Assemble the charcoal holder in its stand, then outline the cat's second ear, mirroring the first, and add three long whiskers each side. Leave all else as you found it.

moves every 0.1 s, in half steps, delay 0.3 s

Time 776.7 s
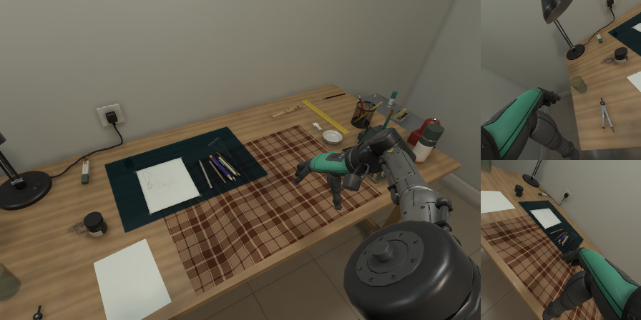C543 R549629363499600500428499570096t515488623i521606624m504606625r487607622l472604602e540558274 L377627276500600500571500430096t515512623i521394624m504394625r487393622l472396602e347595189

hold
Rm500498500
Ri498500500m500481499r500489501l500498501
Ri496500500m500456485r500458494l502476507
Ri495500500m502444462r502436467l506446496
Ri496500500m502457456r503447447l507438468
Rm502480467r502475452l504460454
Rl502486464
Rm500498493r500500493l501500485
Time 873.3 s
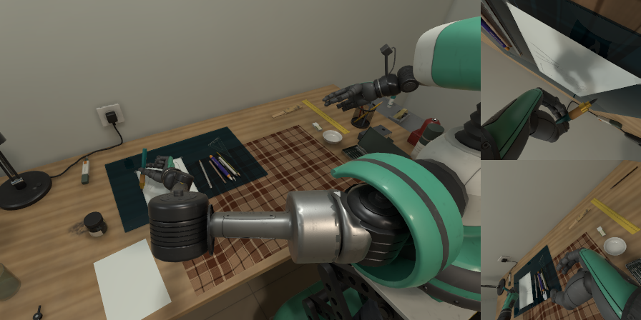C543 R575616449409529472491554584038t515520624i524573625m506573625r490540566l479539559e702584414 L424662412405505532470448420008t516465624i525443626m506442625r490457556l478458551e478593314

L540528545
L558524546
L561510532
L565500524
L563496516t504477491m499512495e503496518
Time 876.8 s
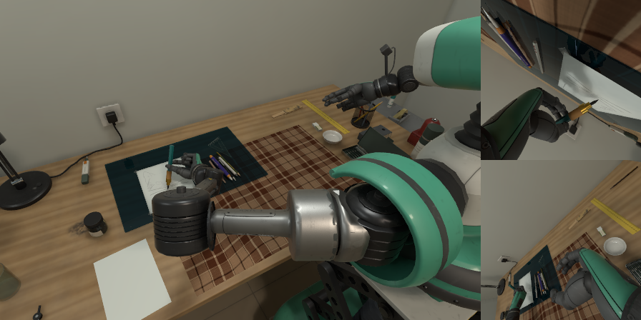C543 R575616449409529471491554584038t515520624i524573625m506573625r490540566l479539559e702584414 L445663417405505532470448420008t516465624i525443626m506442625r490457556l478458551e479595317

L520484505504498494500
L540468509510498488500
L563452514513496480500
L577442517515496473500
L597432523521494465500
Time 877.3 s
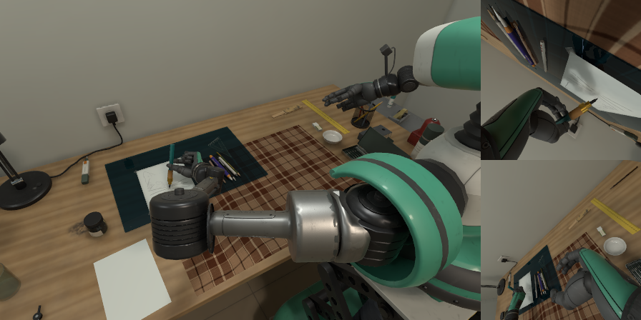C543 R575616449409529472491554584038t515520624i524573625m506573625r490540566l479539559e702584414 L447660417405507532469451419008t516465624i525443625m507443625r490457556l478458551e479594315

L609428524525492457500e500482506
L611438524530492449500e500484510
L605454524532492443500e500492510
L597466521534490439500e500502510
L591470521534490439500
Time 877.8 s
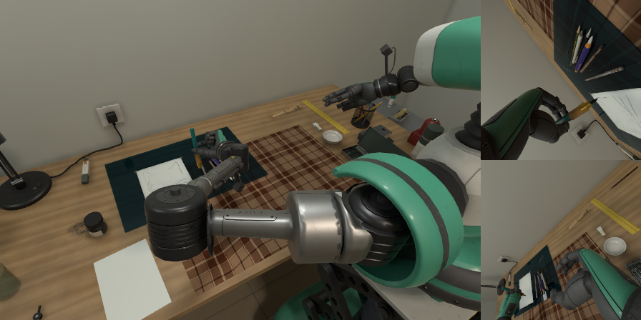C543 R575616449409529472491554584038t515520624i524573625m506573625r490540566l479539559e702584414 L471645422409530530463477410008t516465624i525443625m507443625r490457556l478458551e478590314

L589472521534490441500
L591472519536490441500
L591474517536490441500
L589476517534490439500e505518522
L589476519534490439500e507522528
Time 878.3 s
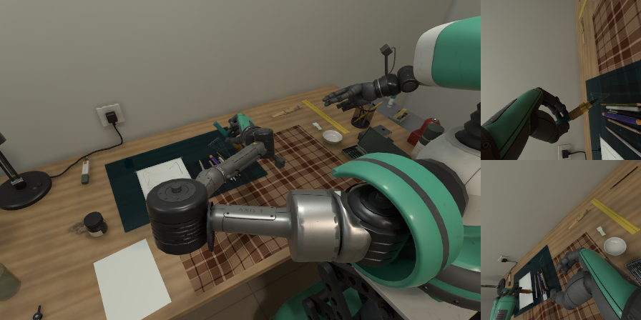C543 R575616449409529472491554584038t515520624i524573625m506573625r490540566l479539559e702584414 L497638428433564538471525407008t516466624i525443625m507443625r490457556l478458551e478591316

L589476519536490441500e509530532
L591478517536490441500e511540536
L591478519534490441500e518546543
L595478519534490441500e524552549
L599476521532492445500e534554559
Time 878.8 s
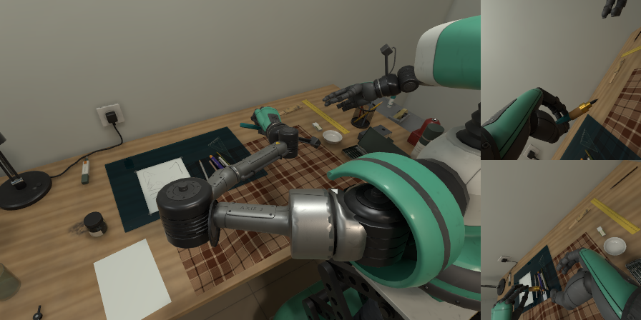C543 R575616449409529472491554584038t515520624i524573625m506573625r490540566l479539559e702584414 L521632434468576556504560420008t516466624i525443625m507443625r490457556l478458551e480597323

L603474524525494459500e543548577
L603472528513496478500e551536588
L589474527506498492500e551520582
L573478521e544508564
L548484512
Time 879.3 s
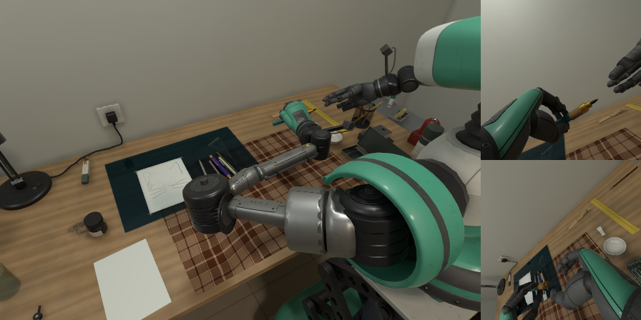C543 R575616449409529472491554584038t515520624i524573625m506573625r490540566l479539559e702584414 L548625440497567574539569439008t516466624i525443625m507443625r490457556l478458551e487610337

L528488507
R500500498 L512496504
hold
hold
hold
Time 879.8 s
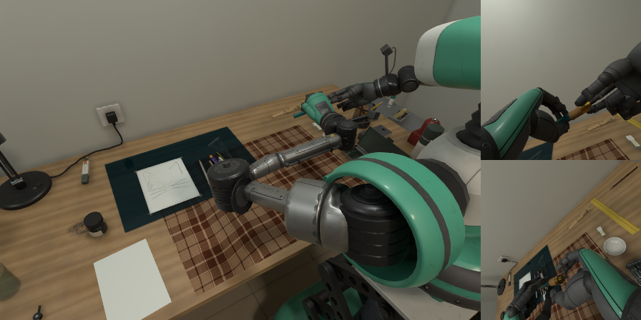C543 R575616449409529472491554584038t515520624i524573625m506573625r490540566l479539559e702584414 L562621444497567575541569440008t516466624i525443625m507443625r490457556l478458551e497613353

L500498498
Rt500502500i500498500m500498500
R500500500500502500500i500499500m500499500
R502502502t501510498i500496499m500496499r500500498l500500499 Lt502476491m499509496
R502502502500502500500t500503500i500497500m500497500r500500501l500500501
R502502500500502500500t500502501i500496501m500496501r500500501
Rt499500501i500497501m500497501
R502500500t500499500i500501500m500501500
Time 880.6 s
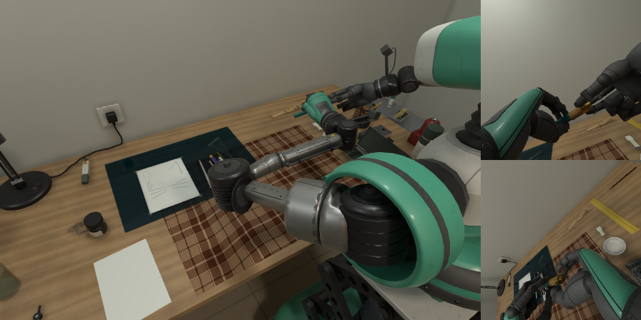C543 R575616449408529472491554584033t515523624i523572625m506572625r490540565l478539559e702584414 L562621444498567575540569440008t516466624i525443625m507443625r490457556l478458551e498613353

Rt501511497i500494498m500495498r500500498l501500498
Rt500501500i500497500m500498500r499500500l501500500
Rt500505501i500494501m500492501
Rt499499502i500498501m500497501r500500501
Rt500502501i500495500m500496500
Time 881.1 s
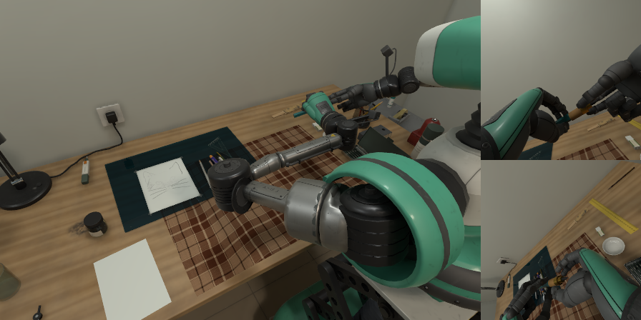C543 R576616450408529473492554584026t515527624i524568625m506568625r490540566l478539560e702584414 L562621444498567575540569440008t516466624i525444625m506442625r490457556l478458551e498613353

Rt500504500i500496500m500496500
Rt500507498i500495499m500496499r500500499l500500499
Rt501517494i499491497m500491496r500500497l500500497
Rt502523491i498489495m500489494
Rt502521492i498491496r500500497
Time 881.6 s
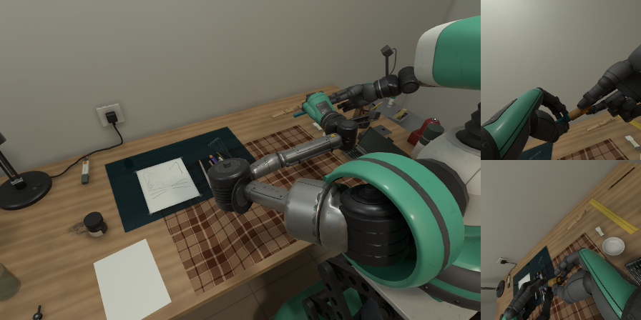C543 R576616450408529473492554584015t515531625i524561626m506562625r490540566l479539560e702584414 L562621444498567575540569440008t516466624i525444625m506442625r490457556l478458551e498613353

Rt501517494i499494498r500500497l501501497
Rt501516494m499490496
Rr500500497
Rr500500497l500500498
Rt501515495l500500498
Rt501514495i498495498r500501497l500500498 Lt503482493i497510496m499507496
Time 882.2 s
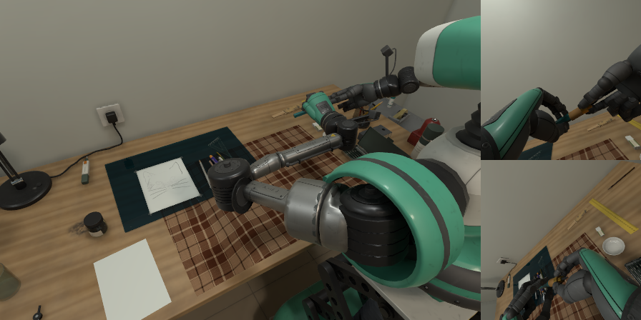C543 R575616450408529473492554584009t516534624i524557625m507561625r490540561l479540555e702584414 L562621444498567575540569440008t516466624i525444625m506442625r490457556l478458551e498613353

Rm499491496l500501498 Lt501494498i499503499m500503499
Rt501513496 Lt500501500i500499500m500499500
Rr499501499 Lt500501500i500499500m500499500
Rt501514495i499494498m500490496l500501499 Lt500501500i500498500m500498500
Lt500502500i500498500m500498500
Rt501515495r500501499 Lt500503500i500497500m500496500
Lt500503500m500497500
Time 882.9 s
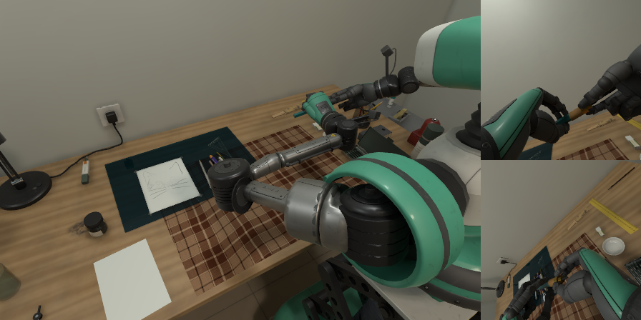C543 R575616450408529473492554584010t516534624i523557625m505561625r490541557l478541552e702584414 L562621444498567575540569440012t516468624i525442626m506441625r490457556l478458551e498613353

hold
hold
L500498498t500502500i500496500m500498500r500501501l500501501
R508498504502502500500t499514495r500501500 L500492492t500505500i500492500m500494500r500501502
R520498511502502498500 L499486484i499493500r500502506l500501504
